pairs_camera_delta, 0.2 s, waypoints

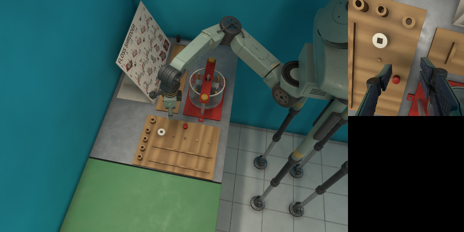R -15 -20 1325, 1 54 84, -1 -84 54, 49. Base. Camera 2009, 0 -54 -84

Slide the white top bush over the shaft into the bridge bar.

position x=-42 y=+65 z=-5 rotation rx=+0.0 ry=-4.8 rz=-7.4 | base forward=+0 left=+1 turn_left=+0.0
